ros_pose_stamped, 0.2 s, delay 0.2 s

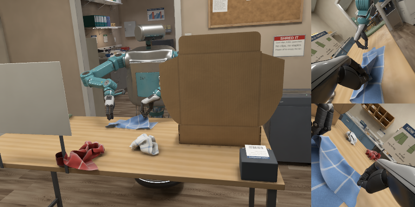R 604 -110 48, 17 4 -99, 96 23 17, 0, tips 12 51 119, 20 44 121, 4 57 125. L 564 99 53, 9 -15 -98, -52 84 -17, 0, tips 15 -50 120, 22 -54 125, 5 -51 123. Base. Camera 1977 568 536, -93 -27 -27, -26 96 -7
right_pose: {position: {x: 0.6038, y: -0.1102, z: 0.0478}, orientation: {x: 0.616, y: 0.783, z: 0.068, w: 0.054}}
right_gripper: {position: 0.0000}
right_thumb: {thumb_x: 0.0116, thumb_y: 0.0513, thumb_z: 0.1193}
right_index: {index_x: 0.0204, index_y: 0.0436, index_z: 0.1207}
right_middle: {middle_x: 0.0036, middle_y: 0.0567, middle_z: 0.1255}
left_pose: {position: {x: 0.5636, y: 0.0985, z: 0.0531}, orientation: {x: -0.274, y: 0.958, z: -0.085, w: 0.022}}
left_gripper: {position: 0.0000}
left_thumb: {thumb_x: 0.0152, thumb_y: -0.0503, thumb_z: 0.1198}
left_index: {index_x: 0.0218, index_y: -0.0535, index_z: 0.1248}
left_middle: {middle_x: 0.0051, middle_y: -0.0508, middle_z: 0.1230}
base: {forward: 0.0000, left: 0.0000, turn_left: 0.000}

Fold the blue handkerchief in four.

right_pose: {position: {x: 0.5989, y: -0.0969, z: 0.0419}, orientation: {x: 0.634, y: 0.773, z: 0.029, w: 0.025}}
right_gripper: {position: 0.0130}
right_thumb: {thumb_x: 0.0146, thumb_y: 0.0348, thumb_z: 0.1245}
right_index: {index_x: 0.0208, index_y: 0.0584, index_z: 0.1250}
right_middle: {middle_x: 0.0044, middle_y: 0.0593, middle_z: 0.1255}
left_pose: {position: {x: 0.5636, y: 0.0985, z: 0.0536}, orientation: {x: -0.274, y: 0.958, z: -0.085, w: 0.022}}
left_thumb: {thumb_x: 0.0194, thumb_y: -0.0731, thumb_z: 0.1063}
left_index: {index_x: 0.0194, index_y: -0.0308, index_z: 0.1126}
left_middle: {middle_x: 0.0051, middle_y: -0.0429, middle_z: 0.1188}
base: {forward: 0.0003, left: 0.0000, turn_left: 0.000}
